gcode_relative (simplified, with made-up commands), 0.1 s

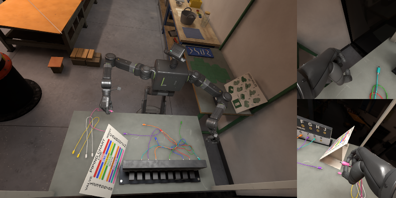R 351 -490 1097, 24 24 -94, 95 -26 17, 2, tips 18 34 106, 19 57 107, 7 45 63, -10 43 56, -22 41 51. L 539 360 965, 29 -19 -94, -24 -96 12, 14, tips 17 -27 106, 17 -68 108, 6 -43 74, -10 -40 66, -22 -39 60. Base. Camera 870 -355 2057, -56 14 -81, 3 99 15

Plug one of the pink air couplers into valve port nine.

T1 G91 G1 X-0.9 Y2.6 Z23.8 A-1.0 B-2.4 C-2.2 S0.0
